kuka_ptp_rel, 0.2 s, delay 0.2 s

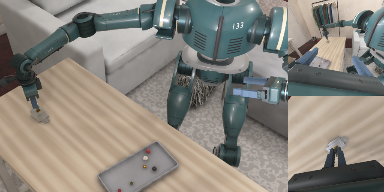R joints 61 76 -60 53 -96 87 27, 397 -668 77, 0 0 -100, -78 -62 0, 10. L joints 43 34 -12 111 -59 87 -57, 377 102 335, -20 -95 -24, -90 28 -33, 110. Torso joints 284. Base. Camera 1274 7 1119, -69 -18 -70, -25 97 0

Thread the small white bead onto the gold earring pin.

R: PTP_REL {A1 0.01, A2 -0.02, A3 -0.01, A4 -0.05, A5 0.00, A6 0.00, A7 -0.03}
R: GRIP(7.9)
